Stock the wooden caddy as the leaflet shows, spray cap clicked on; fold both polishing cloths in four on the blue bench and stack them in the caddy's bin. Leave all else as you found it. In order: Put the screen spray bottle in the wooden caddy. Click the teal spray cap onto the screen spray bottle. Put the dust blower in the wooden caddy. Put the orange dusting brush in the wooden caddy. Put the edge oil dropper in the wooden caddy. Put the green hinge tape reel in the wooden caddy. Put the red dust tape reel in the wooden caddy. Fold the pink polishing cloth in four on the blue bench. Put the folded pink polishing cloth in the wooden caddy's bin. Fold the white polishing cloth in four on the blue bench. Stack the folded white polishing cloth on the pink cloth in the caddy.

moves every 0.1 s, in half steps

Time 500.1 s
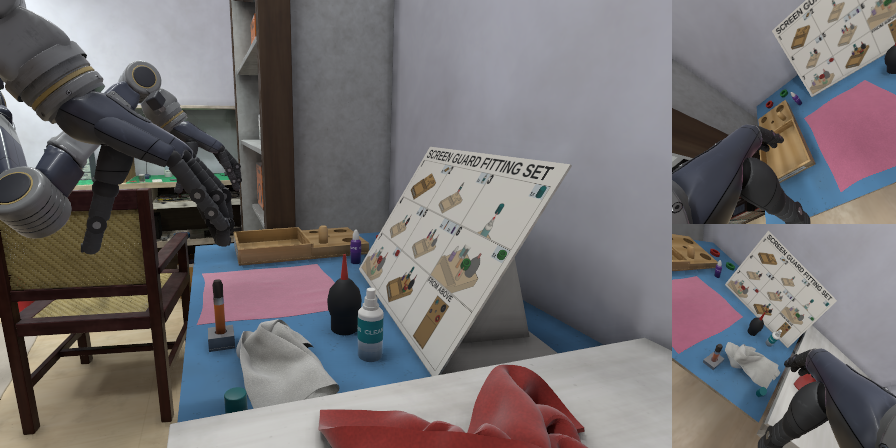C513 R456526348500600500593500536096t515488623i521606624m504606625r487607622l472604602e391525298 L432530471500600500407500464096t515512623i521394624m504394625r487393622l472396602e375529417

R496498501 L498498501
R496494501 L498494501
R498482501e500484500 L496484501e500484500
R498466501e500468500 L496468501e498468501
R496454501e502456499 L496454501e500456500
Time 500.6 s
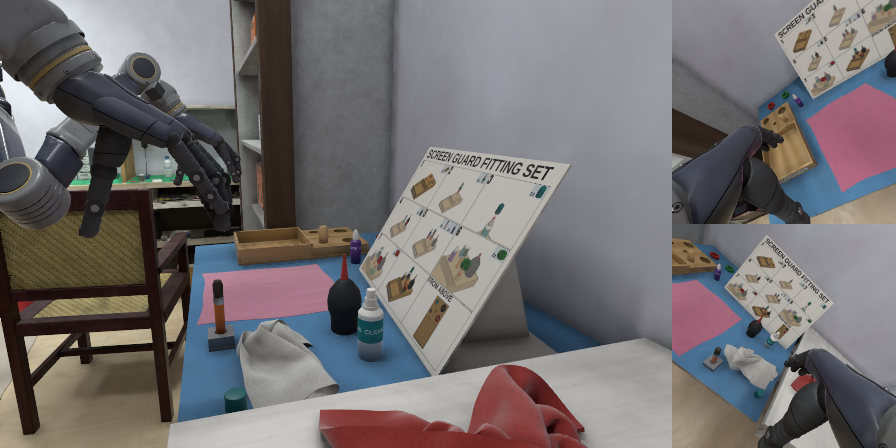C513 R456520348500600500593500536096t515488623i521606624m504606625r487607622l472604602e391522298 L432525471500600500407500464096t515512623i521394624m504394625r487393622l472396602e375525417

R496446501e506452500 L496446501e507452502
R498450501e504454501 L498452501e504454501
R498456501e500458500 L499458503e500458500
R498456501e500458500 L498458501e500458500
R497456503e502458499 L496456501e500458500
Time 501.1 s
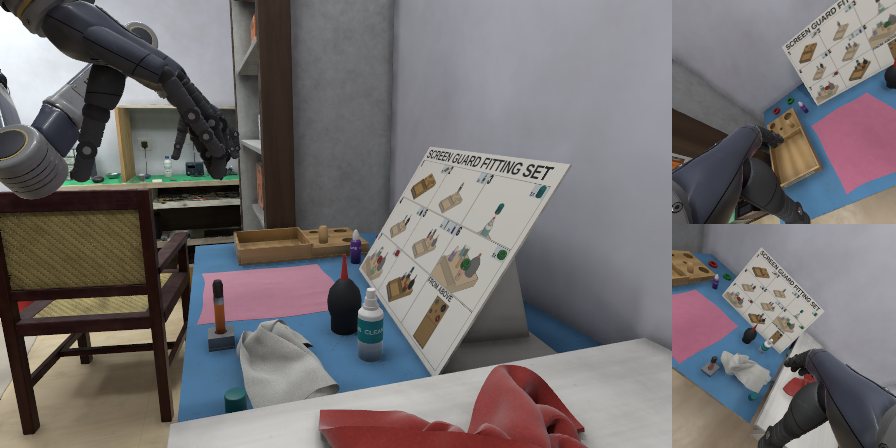C513 R456507348500600500593500536096t515488623i521606624m504606625r487607622l472604602e392509298 L432512470500600500407500464096t515512623i521394624m504394625r487393622l472396602e376513417

R497458503e500460500 L496458501e500460500
R496464501e496464501 L496464501e496464501
R496476501e492474503 L498478501e494472500
L498492501
R498498501
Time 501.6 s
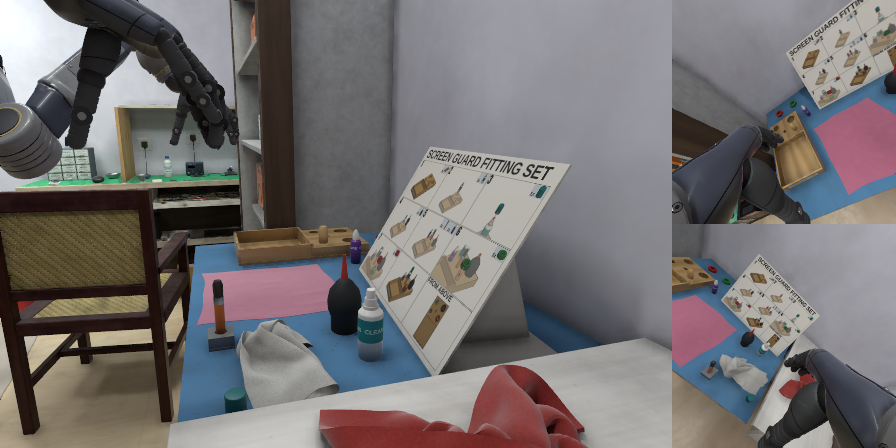C513 R456501349500600500593500536096t515488623i521606624m504606625r487607622l472604602e390501298 L432506471500600500407500464096t515512623i521394624m504394625r487393622l472396602e375505417

hold
hold
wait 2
Lr500504501
Li501500500m501500500r500524499l501512505
Li502500500m502500500r501558481l504543504
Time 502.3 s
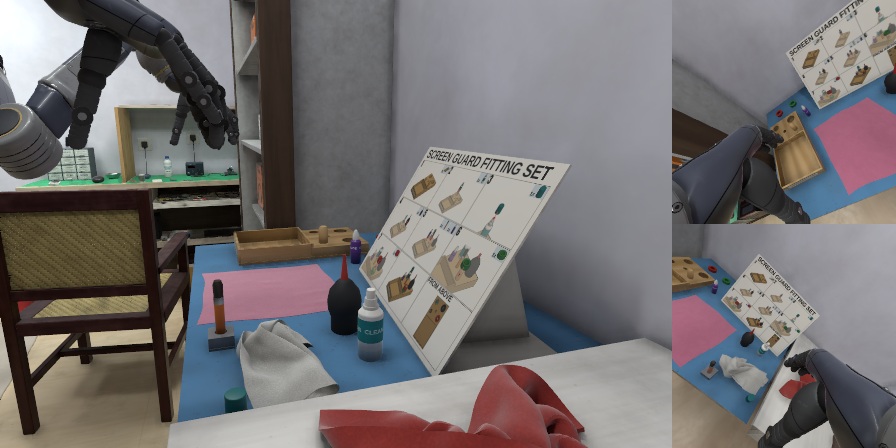C513 R456501349500600500593500536096t515488623i521606624m504606625r487607622l472604602e391501298 L432506470500600500407500464096t515512623i521394624m504394625r488401623l472398604e375505417

Li502500500r502560455l507563481
Lr503538450l506550456
Lr501511464l503522459
Lr501500486l500502478
Lr500500495l500499491
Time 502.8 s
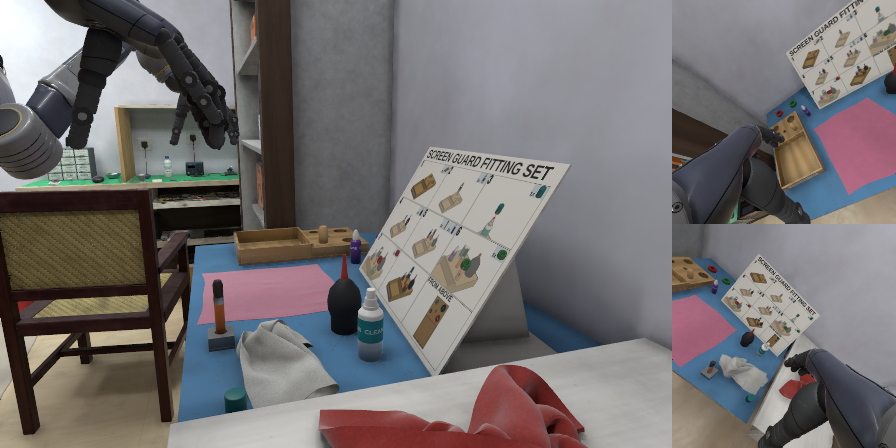C513 R456501348500600500593500536096t515488623i521606624m504606625r487607622l472604602e391501298 L432506470500600500407500464096t515512623i523394624m506394625r490460568l478462565e375505417

hold
Rr500497501 Lr500500499l500499497
Ri501500500m501500500r500476499l501488505 Ll501500499
Ri502500500m502500500r501442481l505457504
Rr502440455l507437481
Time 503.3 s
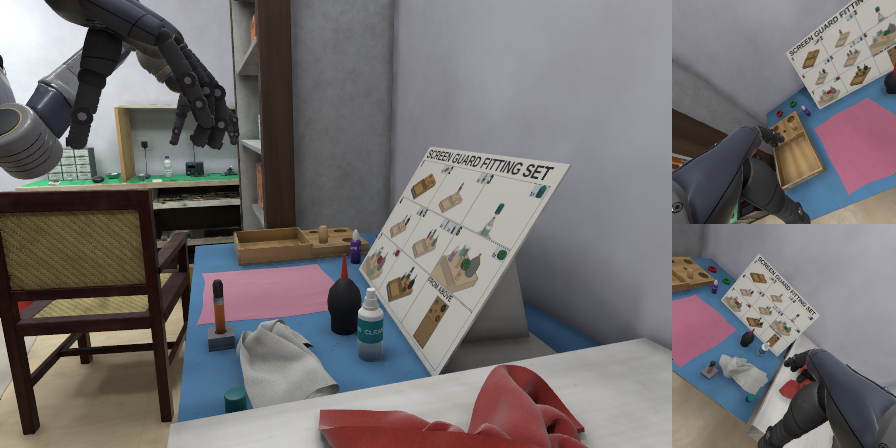C513 R456501348500600500593500536096t515488623i522605624m505606625r487578620l473588608e391501298 L432506470500600500407500464096t515512623i523394624m506394625r490460566l479461560e375505417

Ri502500500r502462451l505450456
Rr501489467l503478458
Rr501499488
Rl500501492
Rr501500498l500501496 B501500500
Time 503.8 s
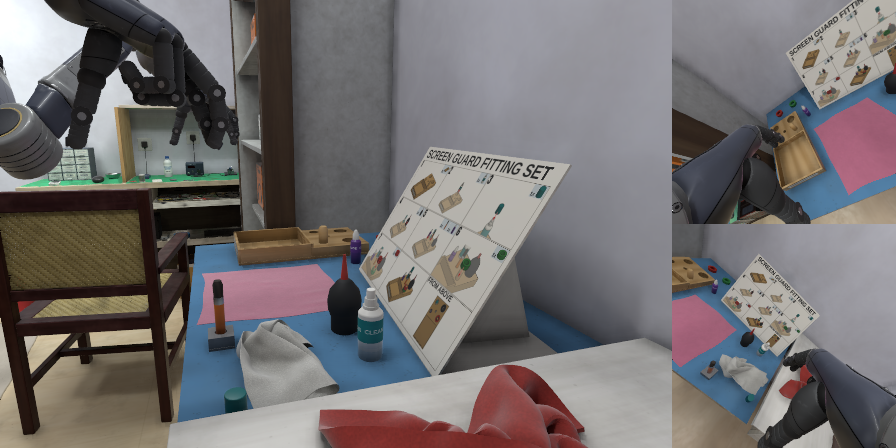C513 R456501348500600500593500536096t515488623i524605624m506606625r490540570l479539563e391501298 L432506470500600500407500464096t515512623i523394624m506394625r490460566l479461560e375505417

Rr500500498 B507498499
Rr500501496l500500498 B516495497
B526491495
B535489493
B543487492
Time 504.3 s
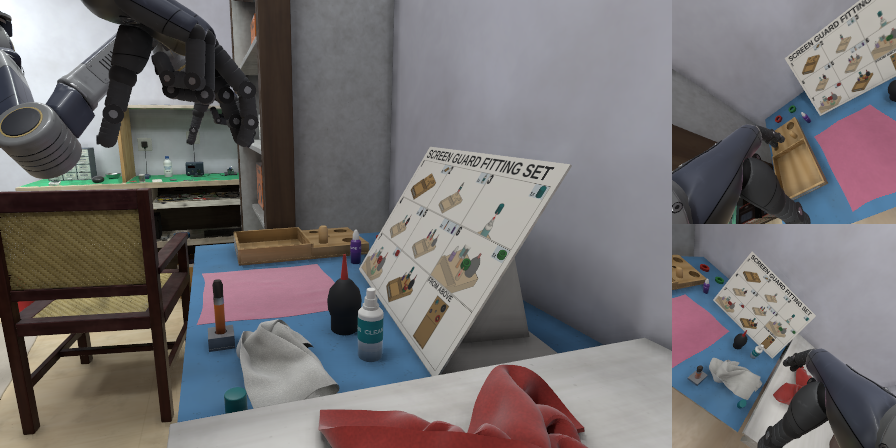C513 R466501347500600500594500535096t515488623i524605624m506606625r490541566l478539559e400501298 L444506470500600500406500465096t515512623i523394624m506394625r490460566l479461560e386505417

B549485491
B552483490
B553483490
B553483490
B551484491
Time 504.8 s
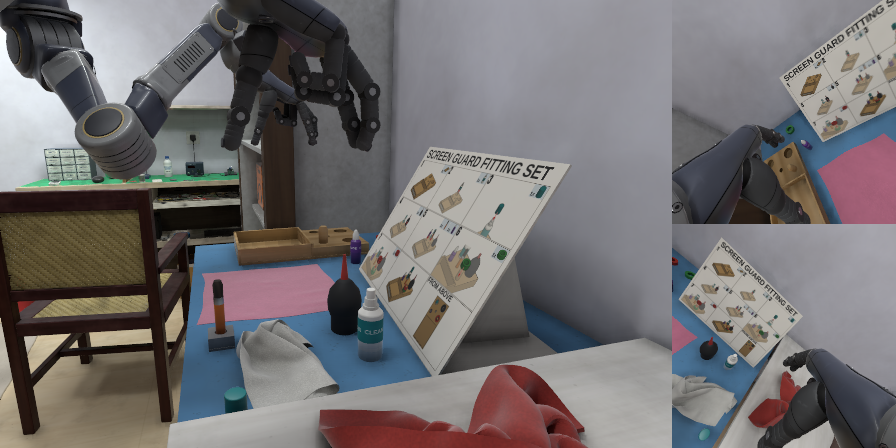C513 R495501344500600500595500531096t515488623i524605624m506606625r490541566l478539559e426501296 L477506467500600500405500469096t515512623i523394624m506394625r490460566l479461560e417505416

B547485491
B541487492
B533489494
B524492496
B514496497
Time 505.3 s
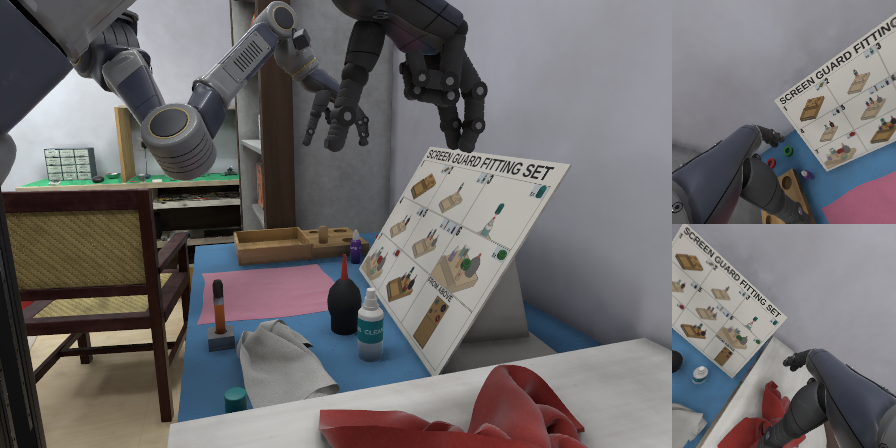C513 R515501340499600500596501529096t515488623i524605624m506606625r490541566l478539559e445501295 L501506464499600500404499471096t515512623i523394624m506394625r490460566l479461560e439505415

L492496503
hold
hold
hold
hold
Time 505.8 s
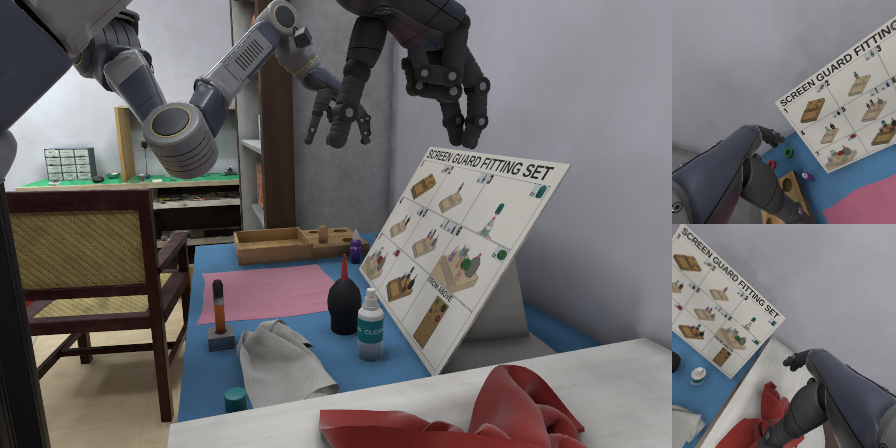C513 R515501340500600500596500529096t515488623i524605624m506606625r490541566l478539559e446501295 L501505464500600500404500471096t515512623i523394624m506394625r490460566l479461560e440505415

hold
hold
hold
hold
hold
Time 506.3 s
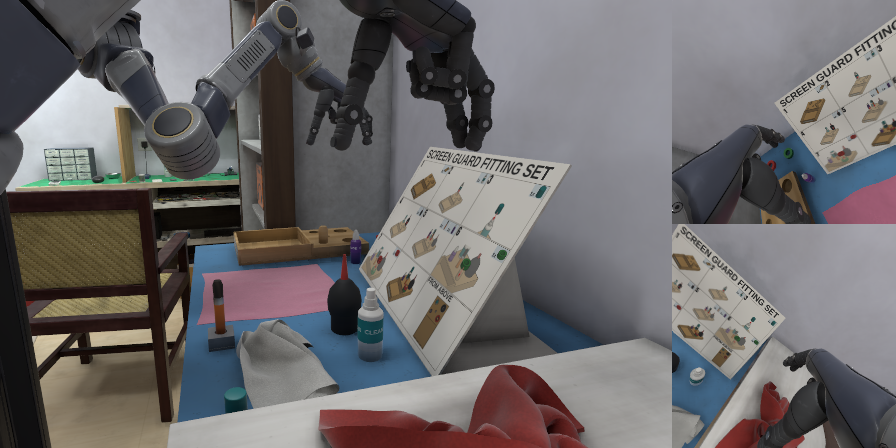C513 R516501340500600500596500529096t515488623i524605624m506606625r490541566l478539559e446501295 L502506464500600500404500471096t515512623i523394624m506394625r490460566l479461560e440505415

R504510486504490488500t500505501i500491501m500494500 L506514479500504500500t500495501i501509501m500506500
R508522472508478478500t500512501i500485501m500488500 L516532453500508500500t500488501i501515501m500512500
R504530473511476475500i500486500m500488500 L519546424500506500500i500514500m500512500
R499530484509480478500t500513500i500489500m500488500 L521554404499504498500t500487500i500511500m500512500
R497520492506488485500t500513500i500488500m500488500 L522556396t500487500i500512500m500512500e438528479
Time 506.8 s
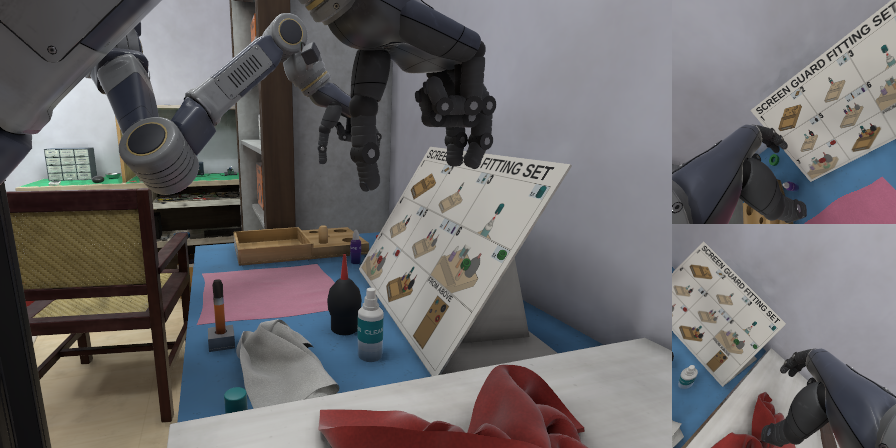C513 R518506336514599507590484542078t515499624i524590625m506594625r490541566l478539559e434514301 L505514451500600500403500475078t515501624i524410625m506406625r490460566l479461560e430512412

Rt500514500i500487500m500488500 L522556396500498500500t500486500i500512500m500512500e444518479
Rt500513500i500489500m501488500 L519554392500492500500t500489500i500505500m500511500
Rt500510500i500495500m501490500 L514550390500490500500t500496500i500503500m500505500
Rt500503500i500497500m500495500 L510546387499486498500t500497500m500504500
Rt500502500i500499500m500497500 L509544387499482498500t500495500i500505500m500503500r500500499l500500499
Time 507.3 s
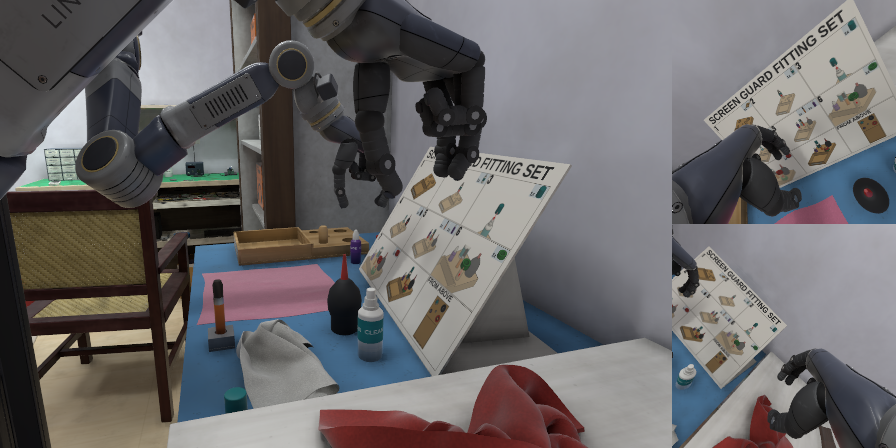C513 R518508335518598509587480545043t515518624i524575625m507576625r490541566l478539559e433516302 L511530417499600500405500469049t515486624i524422625m506421625r490460566l479461560e418515407

Rt500501500i500497500m500498500 L506544386499478498500t500498500i500501500m500502500e488482477
Rt500509499i499495499m500495499r500500498l501501498 L503542385497476499500t500493499i500504499m500504499
Rt500502500i500499500m500499500r500499500l501500500 L500540386497474499500t500501500i500499500m501500500
Rt500499500i500502500r500500501 L498540395500472500500r500500501
L497538421500476500500
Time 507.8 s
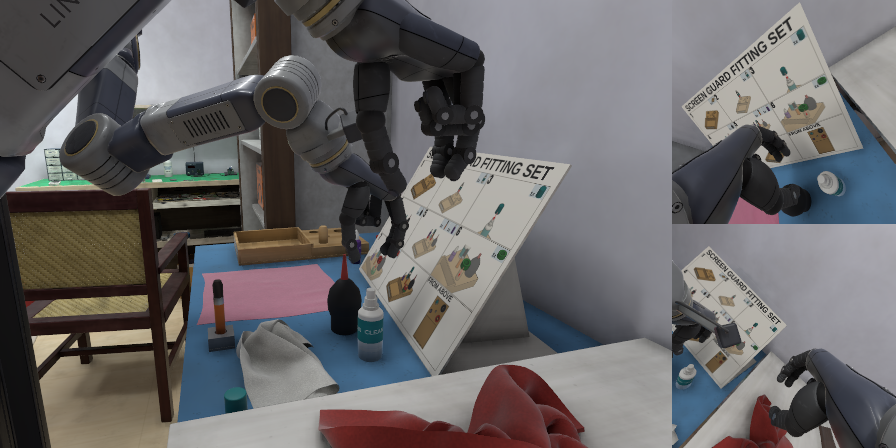C513 R518508335518598509587480544037t515521624i524572625m506573625r490540566l479539559e433516302 L513542386499600501415500447043t515482624i524424625m507424625r490460566l479461559e418508401

L494532451499482498500i500499500m500499500
L495520479
L496506495
hold
hold
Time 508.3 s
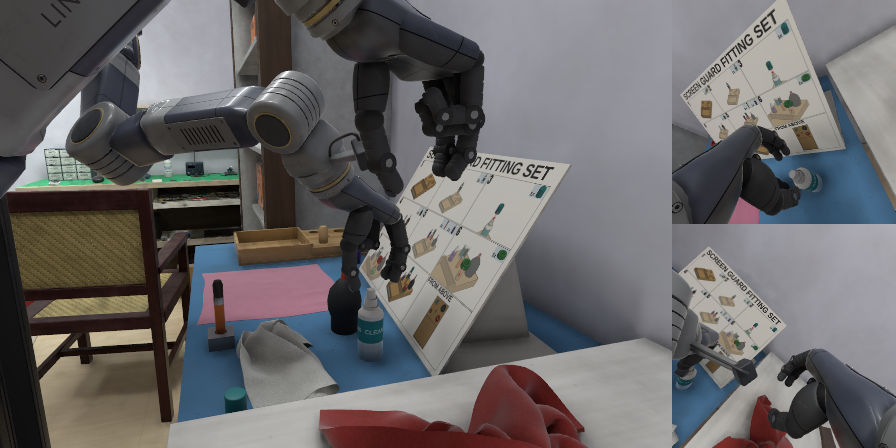C513 R518508335518598509587480545040t515519624i524574625m506574625r490540566l479539559e433516302 L512547379500600501419500441045t515483624i524423625m507423625r490460566l479461559e421505400

hold
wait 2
R497496503 L497498503
R495496504 L495498504
hold
hold
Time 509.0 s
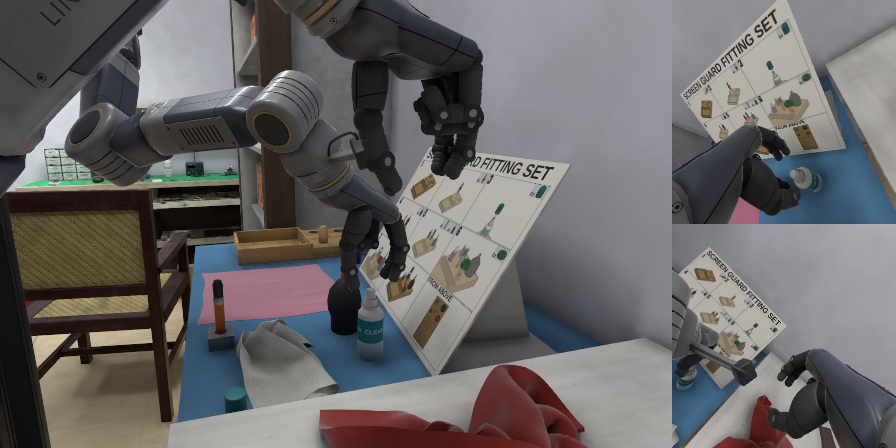C513 R518508335518598509587480544040t515519624i524574625m506574625r490540566l479539559e433515302 L512547379500600500419500441045t515483624i524423625m507423625r490460566l479461559e420506400

hold
L498516501
L498536501
L496550501
L496552499
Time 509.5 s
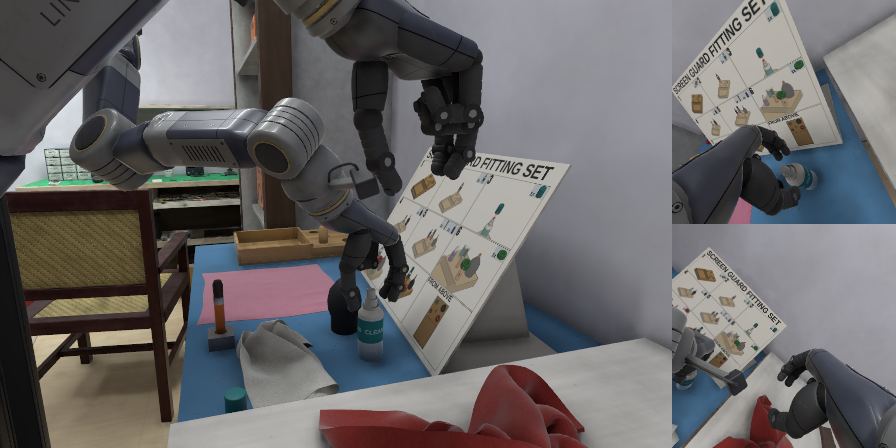C513 R518508335518598509587480544040t515519624i524574625m506574625r490540566l479539559e433516302 L512556379500600501419500441045t515483624i524423625m507423625r490460566l479461559e421508402

L496546501
L496536501
L496520501
hold
hold
Lt500496500i500504500m500504500
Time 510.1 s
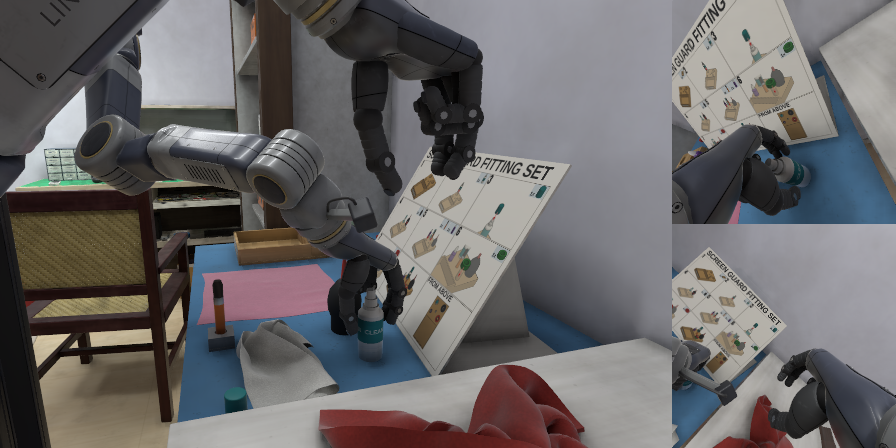C513 R518508335518598509587480544040t515519624i524574625m506574625r490540566l479539559e433515302 L512562379500600500419500441045t515483624i524423625m507423625r490460566l479461559e421510404

Lt500488500i500512500m500512500
Lt500492500i500509500m500509500
Lt500493499i499503499m500503499r500499499
Lt501484496i499506498m499505497r500500497l500499498
Lt502475492i499511497m499510496l501500497
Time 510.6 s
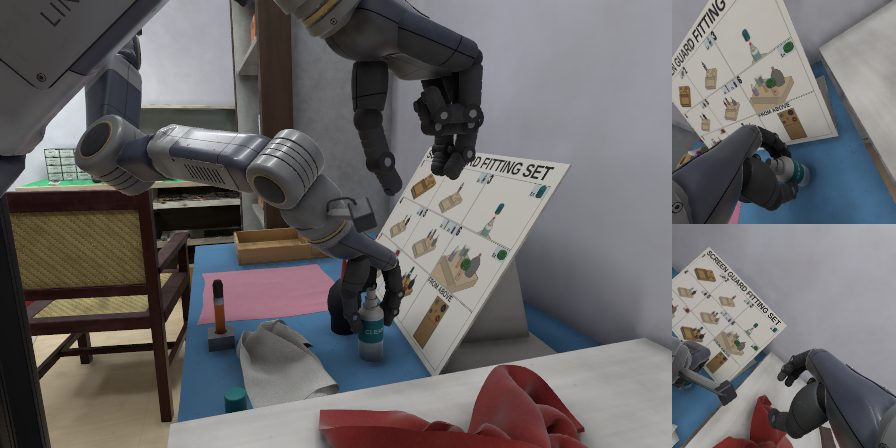C513 R518508335518598509587480544040t515519624i524574625m506574625r490540566l479539559e433516302 L511562379500600500419500441029t515474624i523431625m506431625r490460565l479461559e421510404

Lt502476492i499513497m499512496r500500497l501500497
Lt502476492i498514497m500513496r500500497l501499498
Lr500500497l500500498
Li498514496r500500497l500500498
Lr500500497l500500498
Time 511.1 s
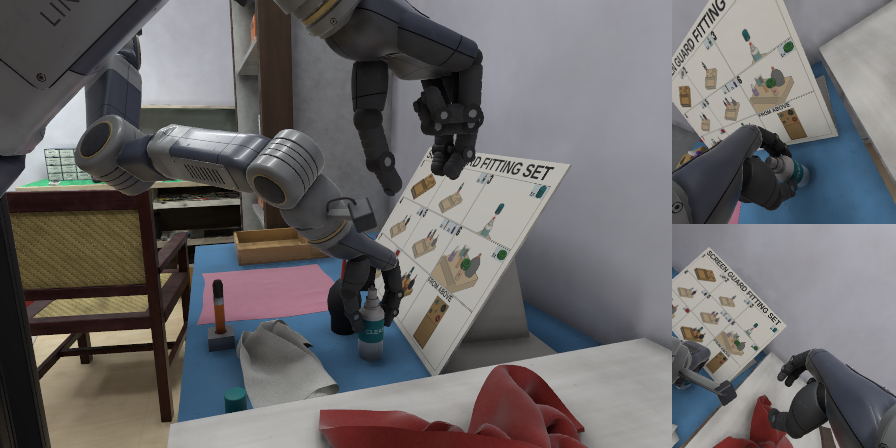C513 R518508335518598509587480544040t515519624i524574625m506574625r490540566l479539559e433515302 L511562379500600500419500441026t515473624i524432625m506432625r490460561l479461555e421510404

L498494501e500492494
L499472503r500499497l500499498
L500444506
L505420528500498500500
L509410552r499499499l500499499
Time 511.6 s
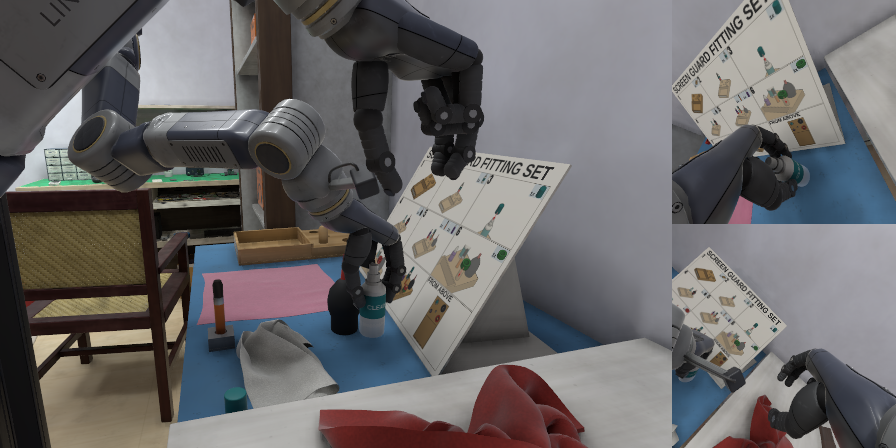C513 R518508335518598509587480544040t515519624i524574625m506574625r490540566l479539559e433515302 L512552381500600500420500440026t515473624i524432625m506432625r491459557l479460552e420508402

L510424581498494501500e499498498
L509444602500488500500e503504503
L505462614502486499500r500498499l500499499e506512513
L502472618500486500500e508514516
L498478619500488500500e510514518
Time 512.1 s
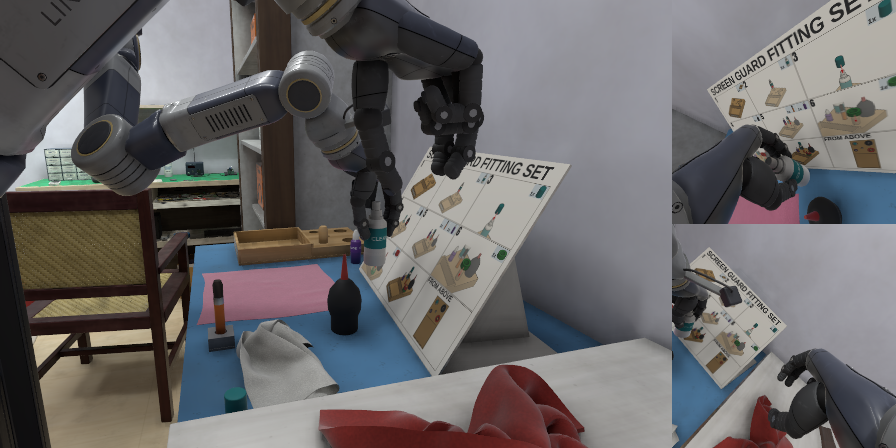C513 R518508335518598509587480545040t515519624i524574625m506574625r490540566l479539559e433515302 L515538405500600500425500434026t515473624i524432625m506432625r490458556l478458551e421510404

L496484620500488500500e513514521
L494486620500486500500e516514522
L490488621502486499500e520512521
L490490620502488499500e522510522
L488492620500488500500e525506525
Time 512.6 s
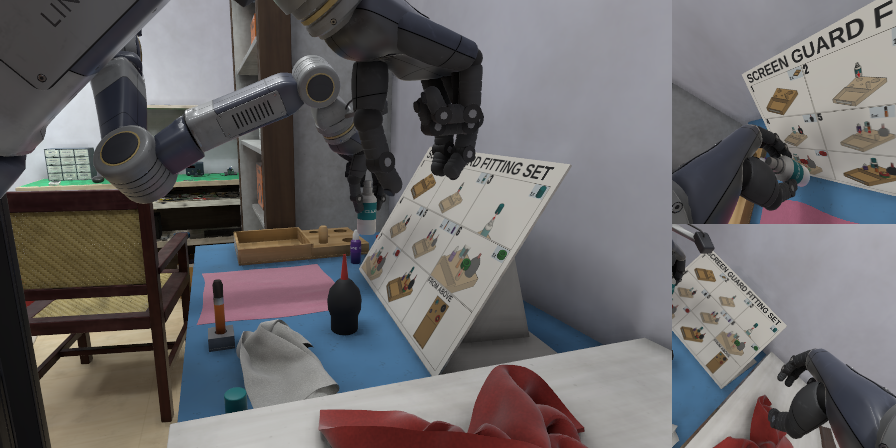C513 R518508335518598509587480544040t515519624i524574625m506574625r490540566l479539559e433516302 L514534442500600500434500424026t515473624i524432625m506432625r490457556l478458551e425514410

L488494620500488500500e529504528
L486496621502488499500e531504530
L483498620500488500500e534502531
L483500620500488500500e537500534
L483502620502488499500e538498538
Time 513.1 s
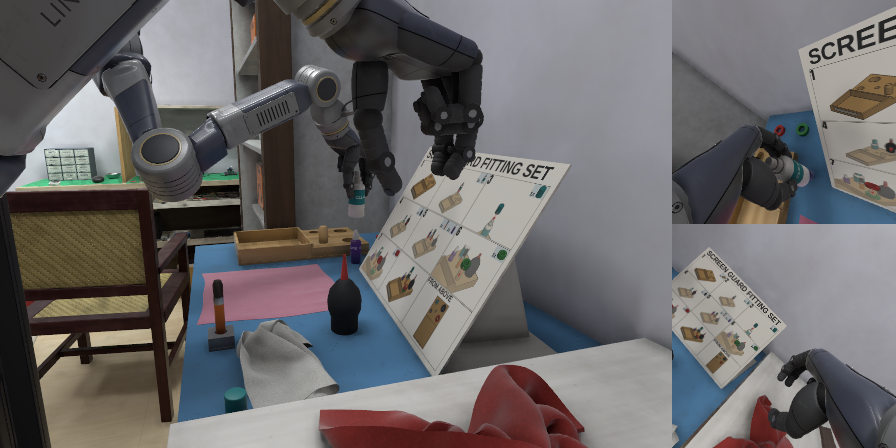C513 R518508335518598509587480544040t515519624i524574625m506574625r490540566l479539559e433516302 L510533475500600499443499418026t515473624i524432625m506432625r490457556l478458551e434514418

L481506618500488500500
L481508618500490500500
L479514619502490499500
L480522616501490497500
L479530613499488498500e531496553
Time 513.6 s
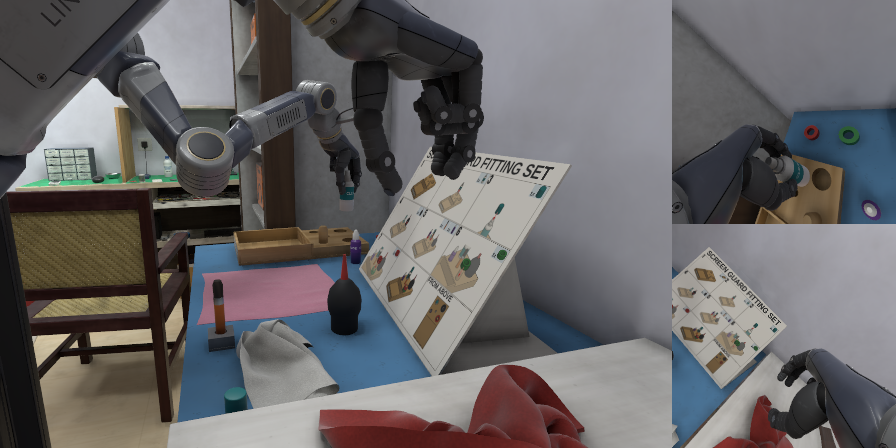C513 R518508335518598509587480544040t515519624i524574625m506574625r490540566l479539559e433516302 L506537508500600499452499412026t515473624i524432625m506432625r490457556l478458551e444514432

L479544602500488500500e521498550
L483558586502490499500e510508547
L487560555502492499500e498514532
L492550526
L496526508501498497500
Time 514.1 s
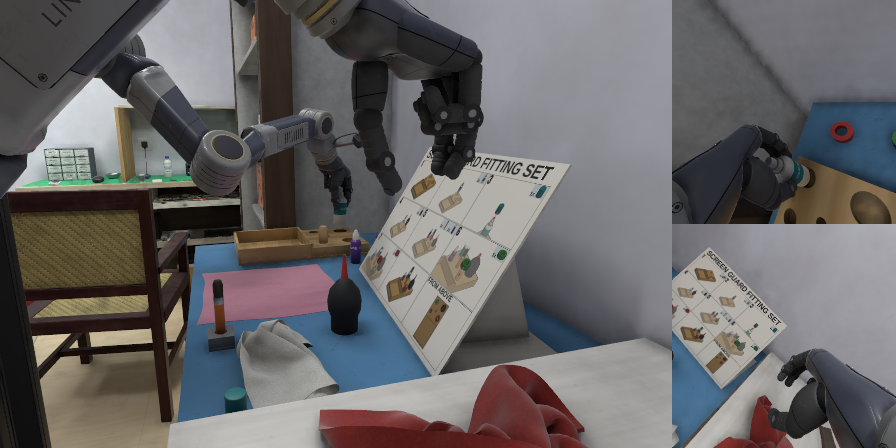C513 R518508335518598509587480544040t515519624i524574625m506574625r490540566l479539559e433516302 L502551527499600499459499409026t515473624i524432625m506432625r490457556l478458551e446516442

L498508501
hold
hold
hold
L501500496
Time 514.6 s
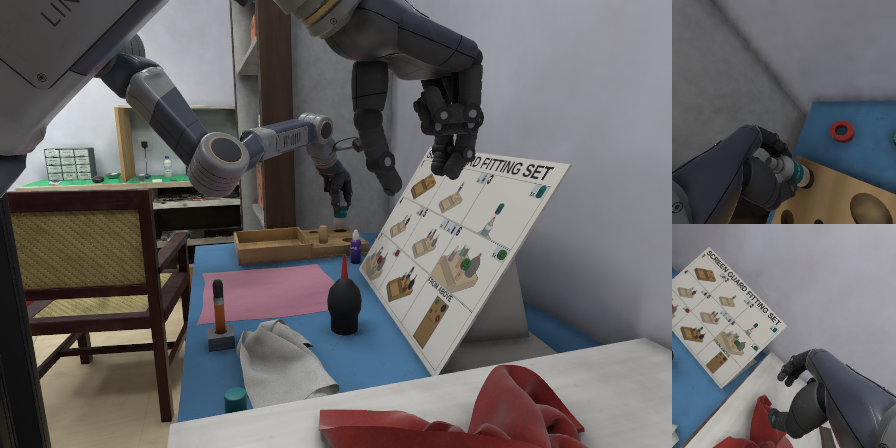C513 R518508335518598509587480544040t515519624i524574625m506574625r490540566l479539559e433516302 L502552527500600500460500408026t515473624i524432625m506432625r490457556l478458551e445517442

L502500489
L501498491
hold
hold
hold
L496502501
